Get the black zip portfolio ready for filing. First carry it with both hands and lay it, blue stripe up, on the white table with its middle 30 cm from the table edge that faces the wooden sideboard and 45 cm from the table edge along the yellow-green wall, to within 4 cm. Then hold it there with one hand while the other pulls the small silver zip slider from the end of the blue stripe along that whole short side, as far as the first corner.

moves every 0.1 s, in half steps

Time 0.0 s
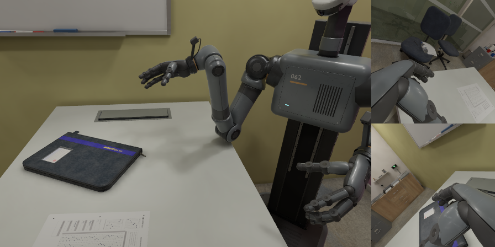C528 R472563463436537432431512571096t517487622i529606624m506607625r482607621e548627491 L568590358414544526516475596096t517513622i529394624m506393625r482393621e694600380

hold
R500498497
R497494483504496501500
R494488458511490506500e479490501
R492480432517484509500e463482503
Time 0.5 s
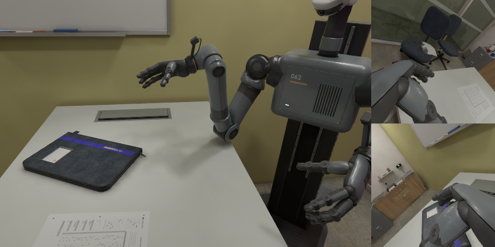C528 R471561457439540432427506568096t517487622i529606623m506607625r482607621e545626491 L568590358414544526516475596096t517513622i529394624m506393625r482393621e694600380

R492476409525480511500e449474503
R492474390533476516500e438464503
R493476377541476518500e429454503
R493484371548478520500e424442503
R486500373557478520500e422432507
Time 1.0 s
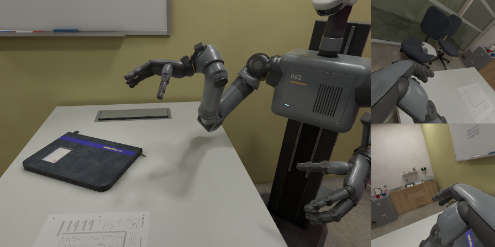C528 R469556425445556438417471548096t517487622i529606623m506607625r482607621e528614491 L568590358414544526516475596096t517513622i529394624m506393625r482393621e694600380

R469522378564482518500e422420510
R446548395566486513500e428412513
R421572424565492503500e438408514
R400588462559498492500e448410515
R384590503548506483500e458414517
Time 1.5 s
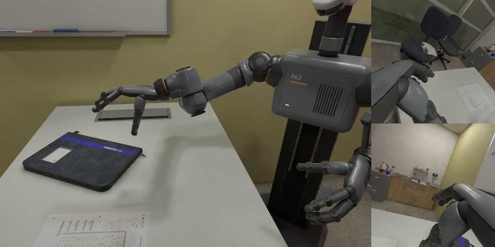C528 R449574405447581476415449516096t517487622i529606623m506607625r482607621e509590493 L568590357414544526516475596096t517513622i529394624m506393625r482393621e694600380

R377582541540512477500e467422516
R375566571531518477500e476428518
R384546593523524480500e482436518
R398528605516526482500e487442521
R415514602509524486500e490450518
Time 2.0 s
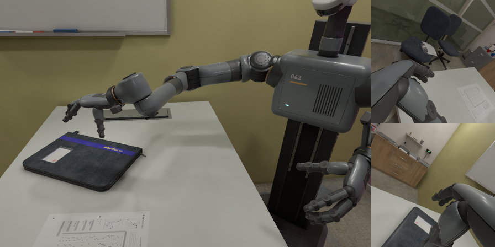C528 R419588428462592506410462523096t517487622i529606623m506607625r482607621e503572498 L568590358414544526516475596096t517513622i529394624m506393625r482393621e694600380

R433504592504522490500e496462518
R455500571503516492500e497474511
R473500544501510496500e499484507
R490498518
R499498504
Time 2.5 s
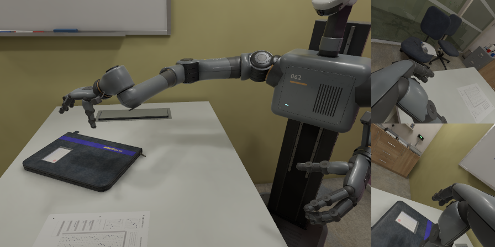C528 R410589441468594511411466531096t517487622i529606623m506607625r482607621e502565501 L568590358414544526516475596096t517513622i529394624m506393625r482393621e694600380

R500500500
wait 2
Rt509505502i500504498m500501500
Rt540529501i502515493m500511498r500505499
Rt559560486i503524486m500523494r499515494
Rt550584466i503530479m500537483r498523488
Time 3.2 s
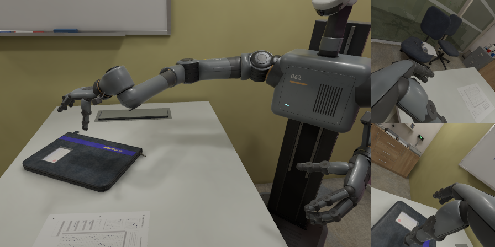C528 R410589441468594511411466531090t554511623i530617618m506618623r481612620e502565501 L568590358414544526516475596096t517513622i529394624m506393625r482393621e694600380

Rt509589453i503527477m500533480r497526483
Rt485562464i502515485m500518487r498518487
Rt484529482i501509490m500507493r499511492
Rt489509496i500499500m500501499r499505496
R500500500t497501500i498480511m500488508r500496503
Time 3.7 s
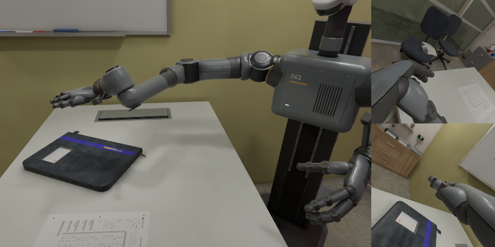C528 R410589441468594511411466531030t566599576i533640600m506649604r479640602e502565501 L568590358414544526516475596096t517513622i529394624m506393625r482393621e694600380

Rt500499502i495456512m500463515r502475512
Rt503496503i495450504m500451510r504453510
Rt503496503i497463494m500452498r505450500
Rm500471494r503464492
Ri499493496
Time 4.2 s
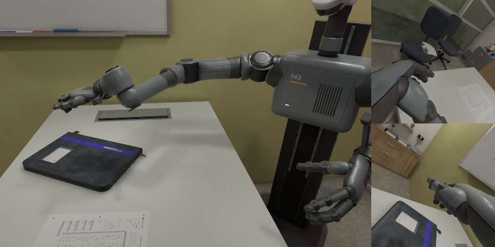C528 R410589441468594511412466531000t566596579i527584607m506590613r484585609e502565500 L568590358414544526516475596096t517513622i529394624m506393625r482393621e694600380

Ri500497498m500495497
hold
hold
L497498506504502501500
L491496514508504503500
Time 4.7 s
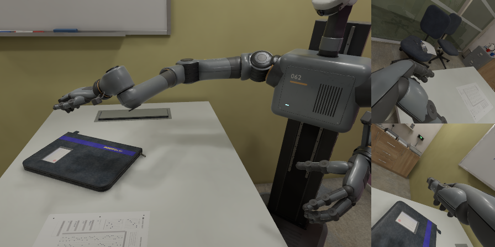C528 R410589441468594511412466531000t567595579i527581605m506585610r484579606e502565500 L568589358414543528517473595096t517513622i529394623m506393625r482393621e693600380

L486492523513506507500e493498496
L482490530517508509500e492496492
L477486537524510510500e486498491
L473482544528514511500e482500490
L470476549534514514500e479498490
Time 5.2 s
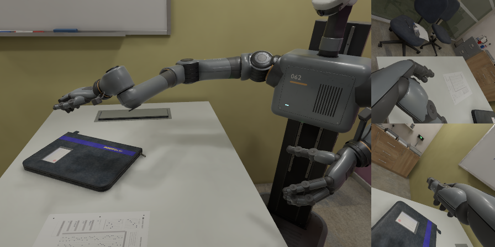C528 R410589441468594511412466531000t567595579i527581605m506585610r484579606e502565500 L561585369414527543529456585096t517513622i529394623m506393625r482393621e690600378

L469470554540516514500e477498489
L470464558545518514500e473496487
L470460558549518513500e472496486
L469454557554518511500e467494484
L469448554559518511500e465494484
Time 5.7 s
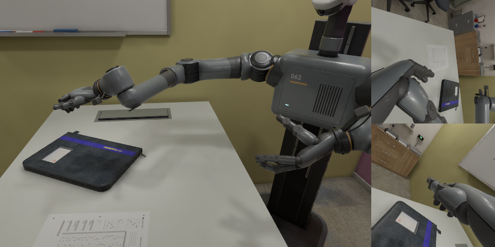C528 R410589441468594511412466531000t567595579i527581605m506585610r484579606e502565500 L553573385421491561548429551096t517513622i529394623m506393625r482393621e682599374

L472444551565518509500e465492484
L470442544568518506500e462490484
L467440535571518503500e459488484
L465442527574516497500e456486484
L462446516576514492500e456484484
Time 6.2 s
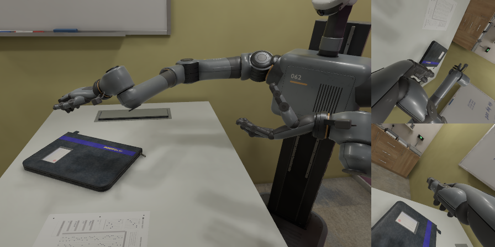C528 R410589441468594511412466531000t567595579i527581605m506585610r484579606e502565500 L544555394431449551553416488096t517513622i529394623m506393625r482393621e671596370

L456452507579514489500e455482486
L449462497579512483500e455480486
L443472489581510476500e453476487
L436480482582508472500e452474489
L428490476581506470500e451472490
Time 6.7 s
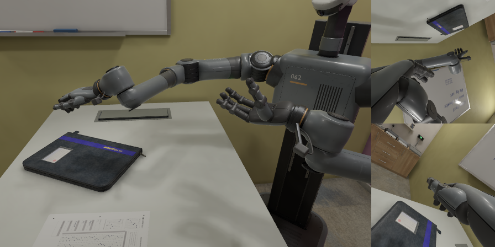C528 R410589441468594511412466531000t567595579i527581605m506585610r484579606e502565500 L527546390423438511535443425096t517513622i529394623m506393625r482393621e658589366

L422498473581502468500e448470493
L417506473581500462500e445468496
L412514474578500459500e442464499
L414524479576498458500e442462501
L417534487575496453500e442460504
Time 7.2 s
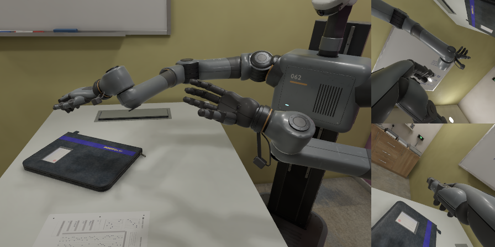C528 R410589441468594511412466531000t567595579i527581605m506585610r484579606e502565500 L503552381406476476524501403096t517513622i529394623m506393625r482393621e642580365

L422546496571494452500e445460507
L431552501567492451500e448458510
L438558508564492451500e450458513
L446562514559492452500
L459564521554490452500
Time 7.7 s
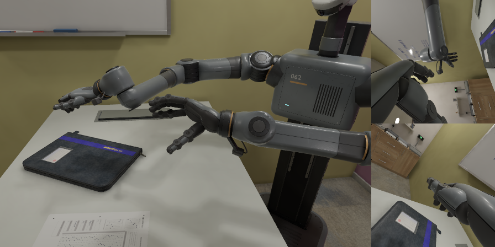C528 R410589441468594511412466531000t567595579i527581605m506585610r484579606e502565500 L485570383410535473541543420096t517513622i529394623m506393625r482393621e627569368

L467560521550488451500
L476558524547488453500
L484554524542488458500
L491550525538488459500
L496542524534486463500e472470520
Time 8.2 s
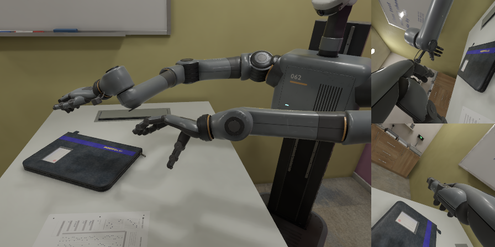C528 R410589441468594511412466531000t567595579i527581605m506585610r484579606e502565500 L481587391436576488569549446096t517513622i529394623m506393625r482393621e617557373

Re500500500 L500538525531486466500e475474520
L503532523527488468500e480472520
L504526521523490472500e477474520
L506520520521490476500e483476517
L506516517518490479500e484482516
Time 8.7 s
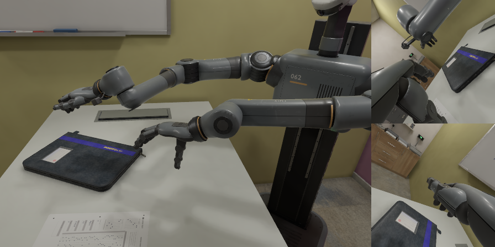C528 R410589441468594511411466531000t567595579i527581605m506585610r484579606e502565500 L483596397460591504585539466096t517513622i529394623m506393625r482393621e611551379

L507512513514492483500e492484511
L506510511510494487500e493484510
L504508510507494490500
L503502506504496493500
L501502501
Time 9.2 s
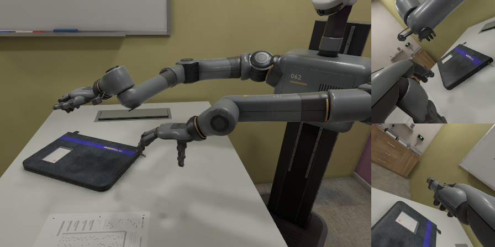C528 R410589441468594511412466531000t567595579i527581605m506585610r484579606e502565500 L484598400469595509591533473096t517513622i529394623m506393625r482393621e609547381

hold
hold
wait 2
Lt514491503i501494498m500498500
Lt545465499i502485493m500487497r499494498
Lt560434482i503471481m500473492r498484493
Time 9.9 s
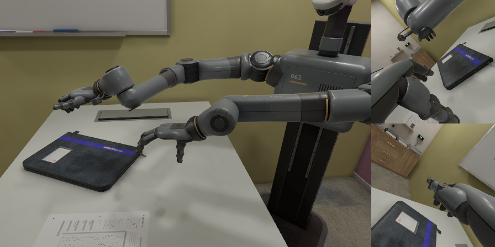C528 R410589441468594511411466531000t567595579i527581605m506585610r484579606e502565500 L484598400469595509591533473093t546495624i530386620m506386623r482390620e609548381

Lt544413462i503470478m500463483r497470483
Lt505416453i503475477
Lt482444467i502488487m500481485
Lm500491491r499491492
Lt485490497i500497497r499493492
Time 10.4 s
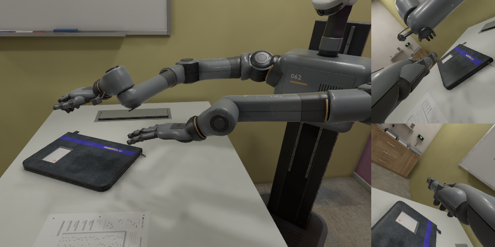C528 R410589441468594511411466531000t567595579i527581605m506585610r484579606e502565500 L484598400469595509591533473029t563400575i533360600m506348603r479359601e609548381

Lt493496498
R501504501e500506500 L501504501r500497497e500504500
R501514501e500516500 L501516501t499499499i500499499e500514500
R500528500e500528500 L501528499i500499499e500526500
R499538499e499536499 L499538499i500499498r500499498e499538501
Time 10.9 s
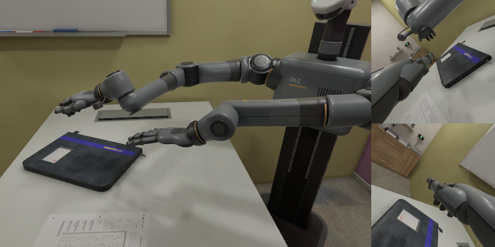C528 R410594441468594511411466531000t567595579i527581605m506585610r484579606e502569501 L484603400469595509591533473028t559397574i533358598m506347602r478355597e609551381

R500546500e500544500 L499546499t499500500r500500499e499546501
R500552500e500546500 L500552500r500501500e500548500
R501546499e500544500 L501546501e500544500
R501542499e500544500 L501544501i500500499e500544500
R501542501e500544500 L500542500e500544500
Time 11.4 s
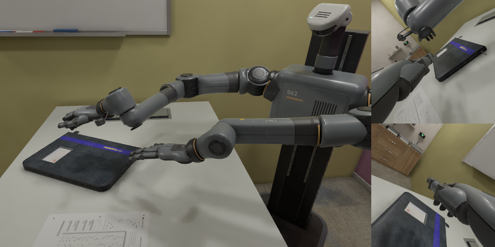C528 R410607441468594511412466531000t567595579i527581605m506585610r484579606e502581501 L484616400469595509591533473026t558397574i533361601m506347602r478356597e608563381

R501540501e500540500 L500538500e500540500
R500534500e500534500 L500534500i500499499e500534500
R500532500e499534499 L503534500i501496495e500534500
R500536500e499538499 L501536499e500538500
R500542500e500544500 L500542500e499544501
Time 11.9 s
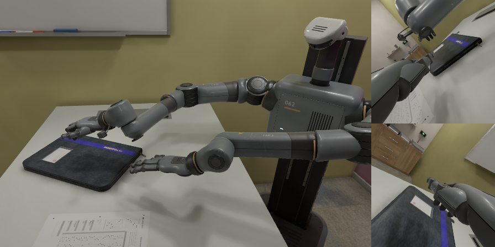C528 R410617441468594511411466531000t567595579i527581605m506585610r484579606e502591501 L484626400469594509591533473026t558397574i533361601m506347602r478356597e609574381

R500544500e500544500 L500544500e499544501
R500546500e500544500 L500544500e500544500
R501542501e500544500 L500542500e500544500
R501538501e500540500 L501540501e500540500
R501536499e499538499 L500536500e500538500
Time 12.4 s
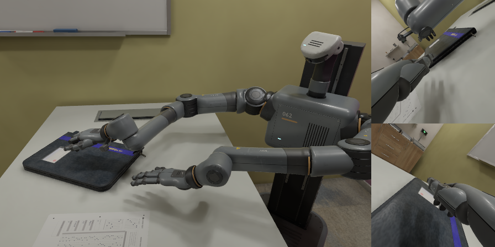C528 R410629441468594511411466531000t567595579i527581605m506585610r484579606e502603501 L484638400469595509591533473026t558397574i533361601m506347602r478356597e608586381

R500530500e500536497 L500530500e501538501
R500520500e500528497 L500518500e500526500
Re499512499 L501506499e500510500
hold
L501502501
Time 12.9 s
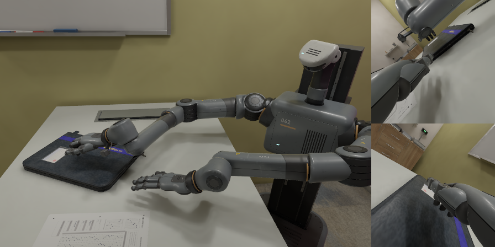C528 R410632441468594511412466531000t567595579i527581605m506585610r484579606e502609500 L484641400469594509591533473026t558397574i533360601m506347602r478356597e609591381

hold
hold
R500504500
R497518503
R492534506
R490536507 L500500500
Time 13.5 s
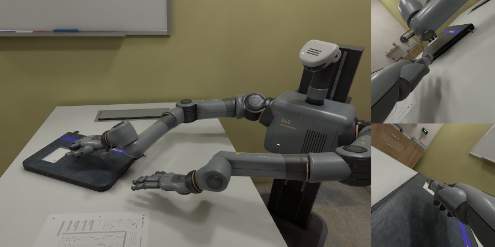C528 R409636442468594511411466531000t567595579i527581605m506585610r484579606e502611501 L484642400469594509591533473026t558397574i533360601m506347602r478356597e609591381

R493526504
R499518501
R501516499m500500501
R503516500
R508514500500498497500m500498502
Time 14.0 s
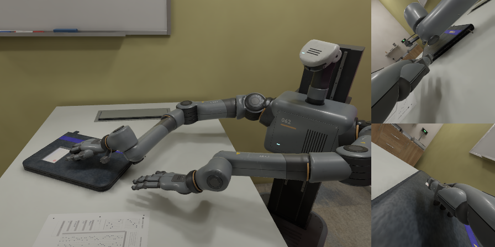C528 R408639442466594512412465531000t567595579i527581605m506587609r484579606e502612501 L484641400468594509590533473026t558397574i533360600m506347602r478356597e609591381

R518514501500496497500
R530516504500494497500m500495502
R541516507499492496500m500493502
R551516506499492496500m500492502
R558516507499490496500m500491501
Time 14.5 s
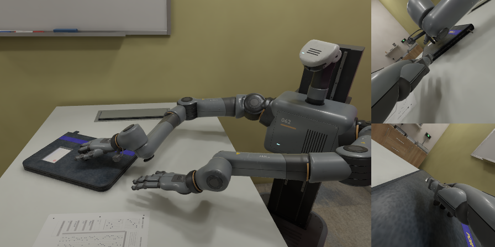C528 R417639443465593510410464526000t567595579i527581605m506590611r484579606e503611511 L484641400468594509590533473026t558397574i533360600m506347602r478356597e609591381

R564518507500488494500m500490501
R565518509500488494500m500489500
R566518507500488494500m500489500
R566518507500488494500m500489500
R564518507499488493500
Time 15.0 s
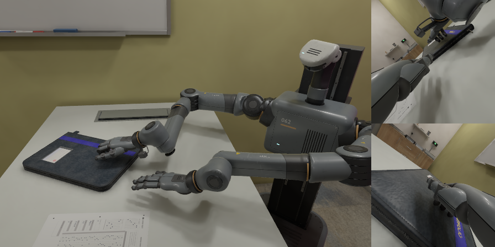C528 R434639445463593506408463515000t567595579i527581605m506586611r484579606e506605525 L484641400468594509590533473027t558397574i533360600m506347602r478356597e609591381

R561518507499488493500
R557518506500490494500m500491501
R548518506501492493500
R541518504501492493500m500492501
R531518503500494494500
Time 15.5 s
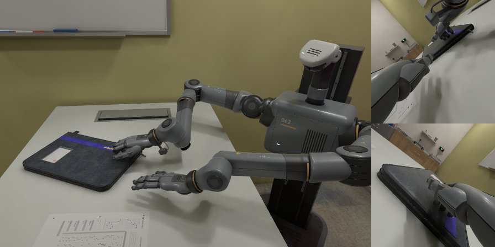C528 R448639447464593503407463506000t567595579i527581605m506584611r484579606e510597533 L484641400468594509590533473027t558397574i533360600m506347602r478356597e609591381

R520518503m500493501
R510518501m500494501
R506518500
hold
Li500497496
R499500499500500500500m500494500
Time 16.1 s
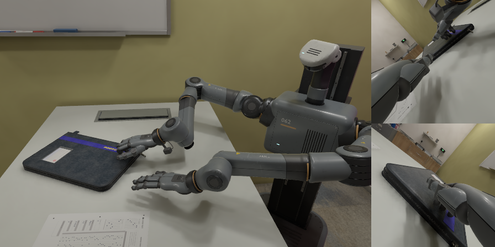C528 R450639447464593502407464505000t567595579i527581605m506584611r484579606e511596534 L484641400468594509590533473027t558397574i533360600m506347602r478356597e609591381

R496494490500498494500
R492488477499494493500m500497500
R483484460499480496500m500501500
R473484448499468499500m500505500
R470492445500464497500m500506500
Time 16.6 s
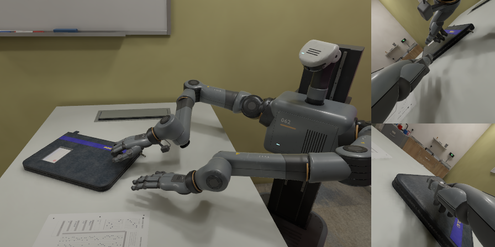C528 R446636439467594497406467492000t567595579i527581605m506580611r484579606e509599531 L484642400468594509590533473027t558397574i533360600m506347602r478356597e609591381

R470498445500462497500
R469502446499462499500
R469500449497462500500
R469500449499462499500
R468500448499462499500
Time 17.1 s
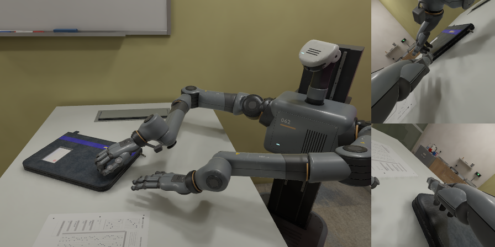C528 R438636424472595487414469459000t567595579i527581605m506585611r484579606e507604525 L484642400469594509591533473027t558397574i533360600m506347602r478356597e609591381

R466502449499460499500
R465502450499462499500
R463502452499462499500
R463504452499462499500
R470516462497468500500e490504453
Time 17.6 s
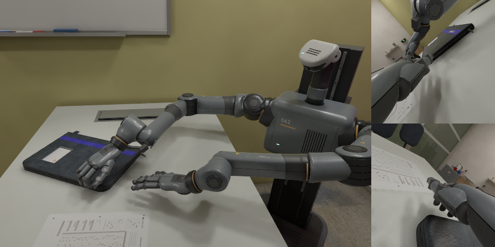C528 R429637410481596478433471431000t567595579i527581605m506585611r484579606e503609513 L484642400469595509591533473027t558397574i533360600m506347602r478356597e609591381

R480530475497474500500
R490542493500482500500
R499544507500490500500
R506530520
R511514528
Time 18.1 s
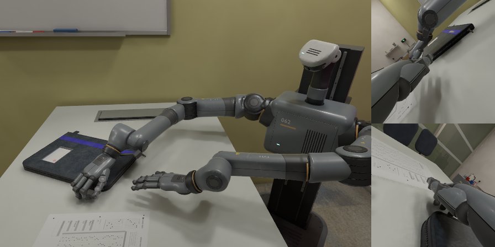C528 R427645408484595474445469423000t567595579i527581605m506587610r484579606e503611510 L484641400468594509590533473027t558397574i533360600m506347602r478356597e609591381

R517512528501504499500
R525512525501508499500m500497501
R537510528503510497500m500496501
R545510534503512497500m500495501
R548510537503512497500r500498499
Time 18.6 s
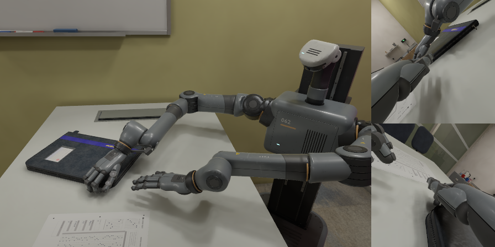C528 R435645416481595475440469426000t567595579i527581605m506587610r484580606e506607522 L484642400469594509590533473027t558397574i533360600m506347602r478356597e609591381

R548510540501512496500m500495501
R545510540501514496500m500495501
R544510541503514497500m500495501
R542508542503514497500m500495501
R542508545501514496500
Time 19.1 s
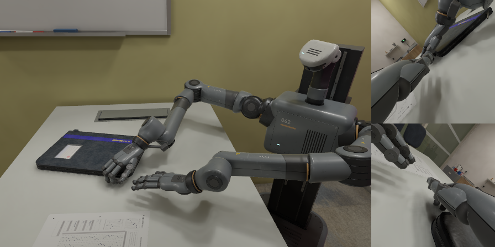C528 R446645426479595477432469434000t567595579i527581605m506585611r484579606e511597535 L484642400469594509590533473027t558397574i533360600m506347602r478356597e609591381

R541508547501514496500
R541508547503514497500
R540508548503514497500
R538506550500512497500r500498500e544402499
R535506550500512497500e542420497
